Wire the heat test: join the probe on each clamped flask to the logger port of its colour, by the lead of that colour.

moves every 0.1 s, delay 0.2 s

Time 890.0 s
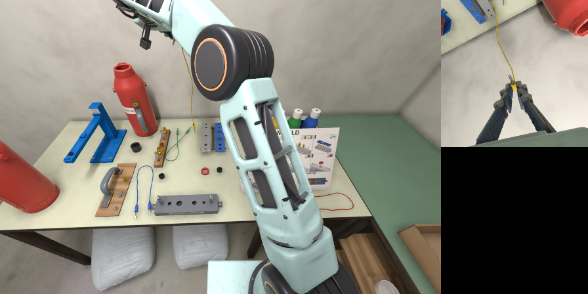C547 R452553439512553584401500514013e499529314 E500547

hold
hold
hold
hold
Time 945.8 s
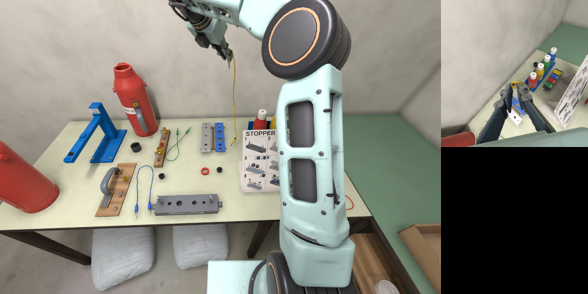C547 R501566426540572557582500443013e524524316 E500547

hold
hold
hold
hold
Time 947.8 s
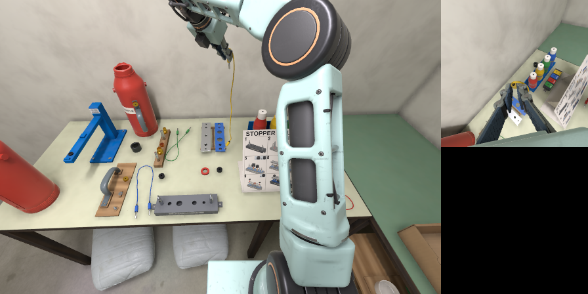C547 R501566426540572557582500443013e524524316 E500547

hold
hold
hold
hold
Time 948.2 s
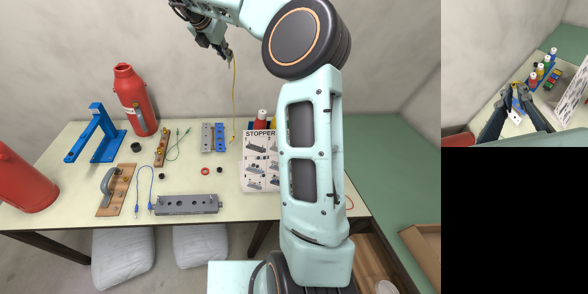C547 R501566426540572557582500443013e524524316 E500547

hold
hold
hold
hold
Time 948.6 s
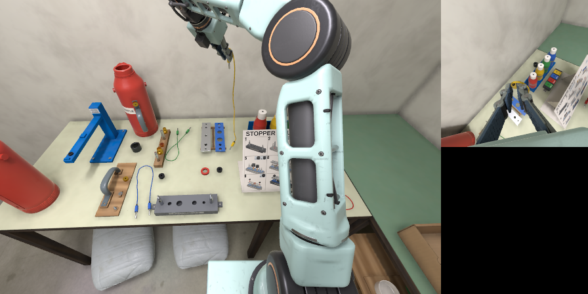C547 R501566426540572557582500443013e524524316 E500547

hold
hold
hold
hold
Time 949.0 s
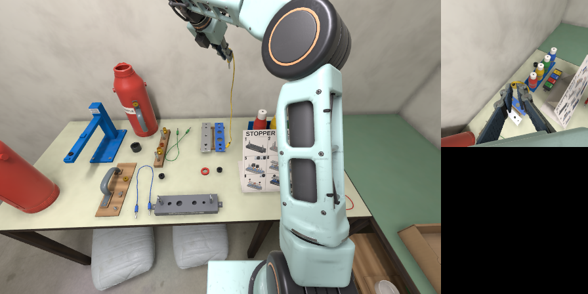C547 R501566426540572557582500443013e524524316 E500547

hold
hold
hold
hold
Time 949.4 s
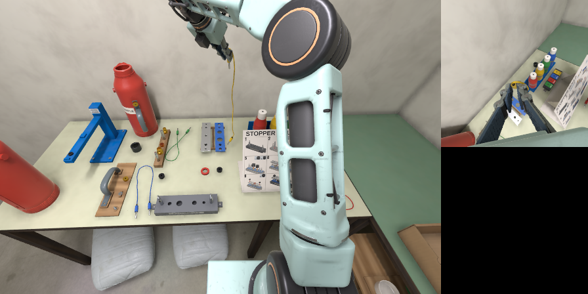C547 R501566426540572557582500443013e524524316 E500547

hold
hold
hold
hold
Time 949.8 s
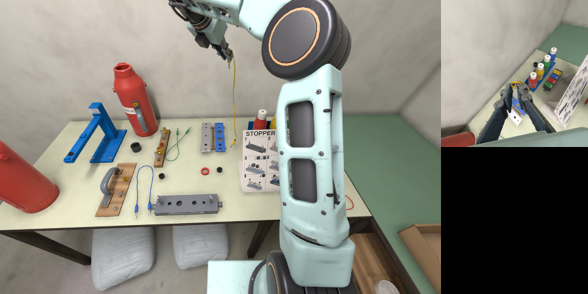C547 R501566426540572557582500443013e524524316 E500547

hold
hold
hold
hold
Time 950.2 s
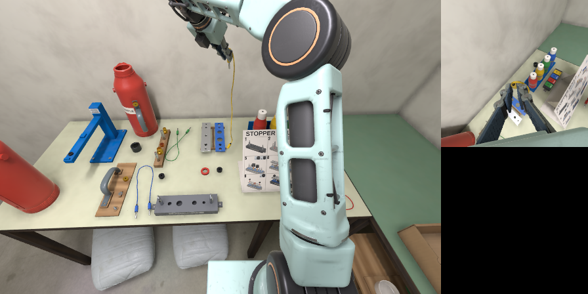C547 R501566426540572557582500443013e524524316 E500547

hold
hold
hold
hold
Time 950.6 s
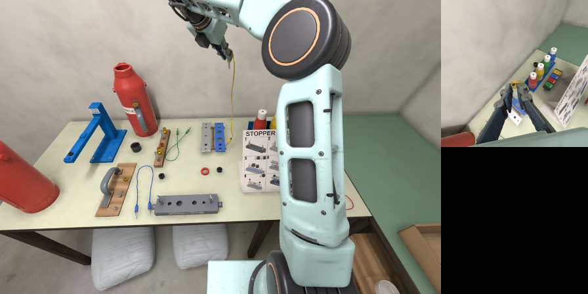C547 R501566426540572557582500443013e524524316 E500547

hold
hold
hold
hold
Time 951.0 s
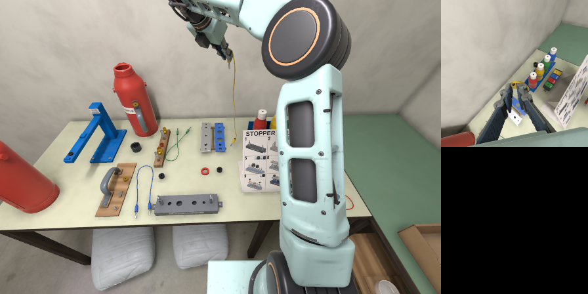C547 R501566426540572557582500443013e524524316 E500547

hold
hold
hold
hold
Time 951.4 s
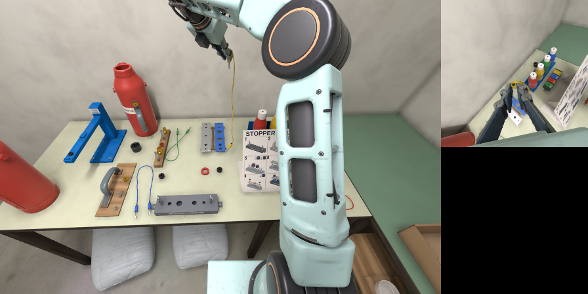C547 R501566426540572557582500443013e524524316 E500547

hold
hold
hold
hold
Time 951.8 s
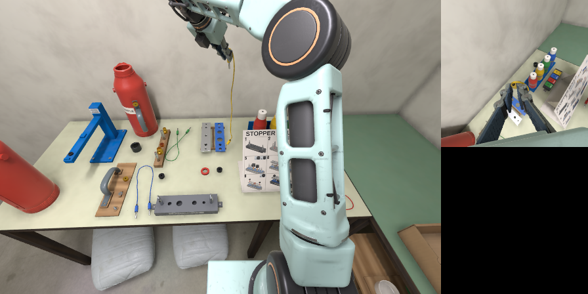C547 R501566426540572557582500443013e524524316 E500547

hold
hold
hold
hold
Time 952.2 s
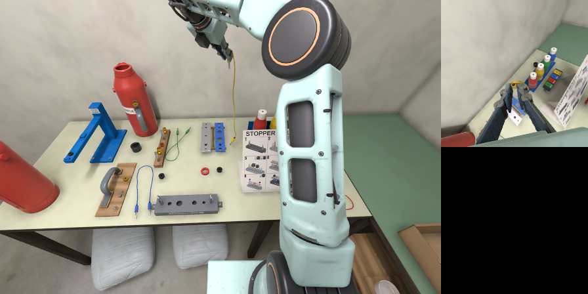C547 R501566426540572557582500443013e524524316 E500547

hold
hold
hold
hold
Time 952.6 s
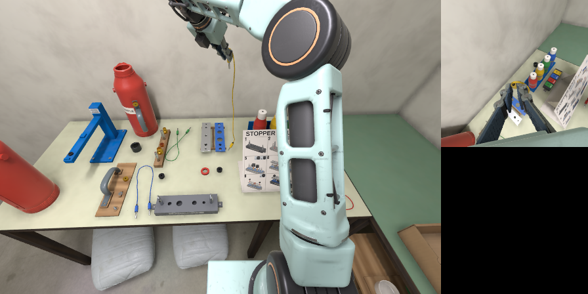C547 R501566426540572557582500443013e524524316 E500547

hold
hold
hold
hold
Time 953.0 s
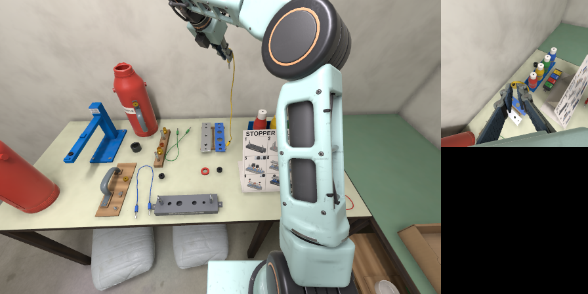C547 R501566426540572557582500443013e524524316 E500547

hold
hold
hold
hold
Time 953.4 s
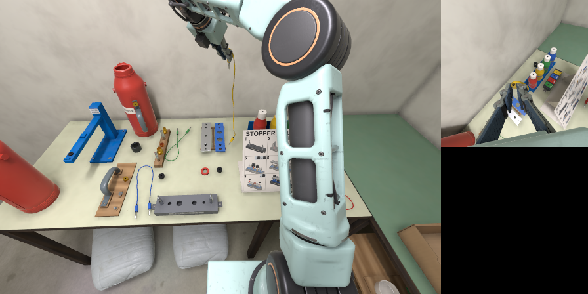C547 R501566426540572557582500443013e524524316 E500547

hold
hold
hold
hold
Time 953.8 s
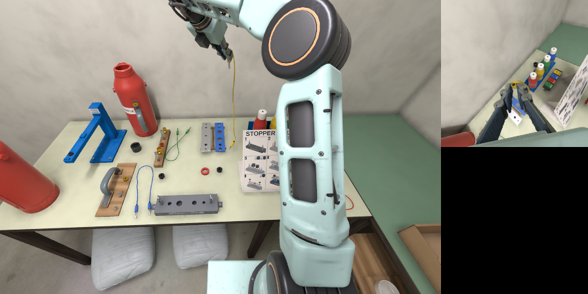C547 R501566426540572557582500443013e524524316 E500547

hold
hold
hold
hold
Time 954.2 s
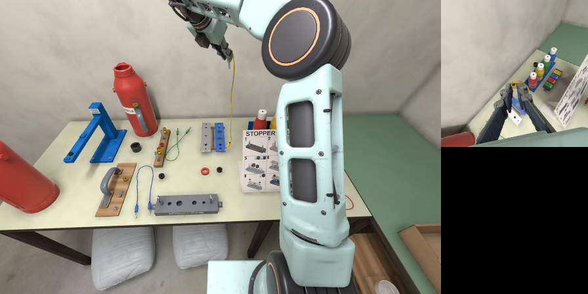C547 R501566426540572557582500443013e524524316 E500547

hold
hold
hold
hold
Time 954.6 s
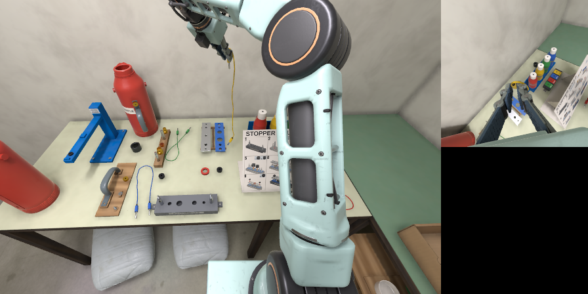C547 R501566426540572557582500443013e524524316 E500547

hold
hold
hold
hold
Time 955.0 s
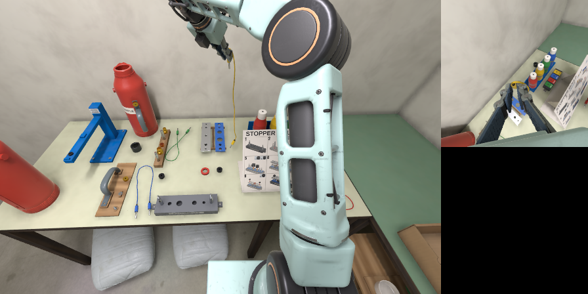C547 R501566426540572557582500443013e524524316 E500547

hold
hold
hold
hold
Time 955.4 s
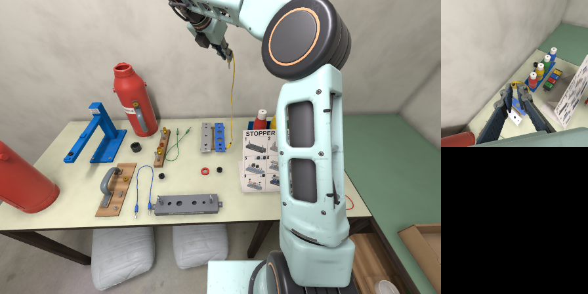C547 R501566426540572557582500443013e524524316 E500547

hold
hold
hold
hold
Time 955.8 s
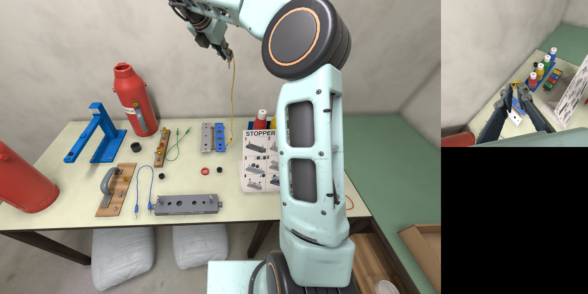C547 R501566426540572557582500443013e524524316 E500547

hold
hold
hold
hold
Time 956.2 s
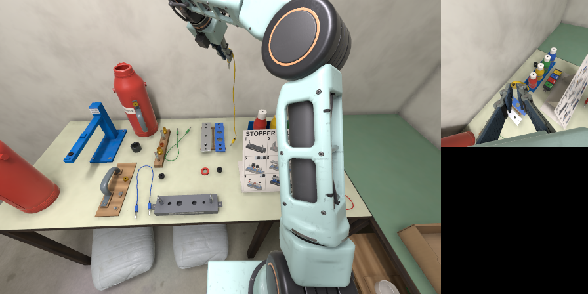C547 R501566426540572557582500443013e524524316 E500547

hold
hold
hold
hold
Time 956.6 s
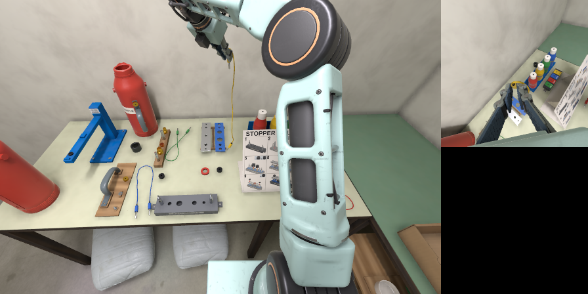C547 R501566426540572557582500443013e524524316 E500547

hold
hold
hold
hold
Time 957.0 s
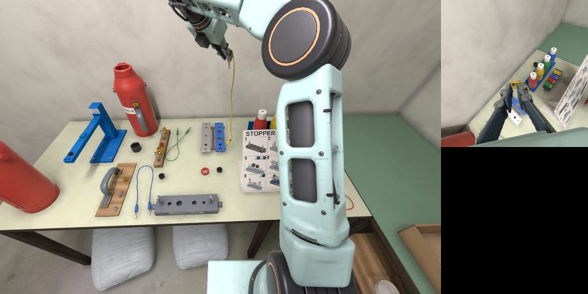C547 R501566426540572557582500443013e524524316 E500547

hold
hold
hold
hold
